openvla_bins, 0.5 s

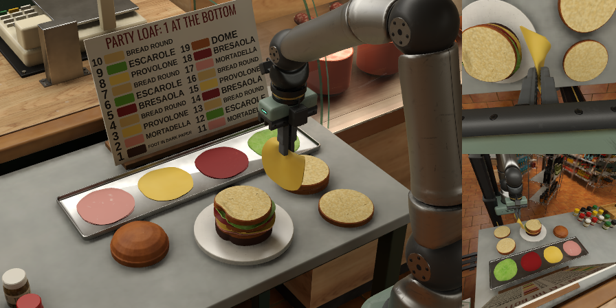R 113 -13 1563, 1 81 58, 85 -32 43, 5. Camera 1070, -1 -82 -58

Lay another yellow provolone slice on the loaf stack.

93 156 120 157 154 91 15
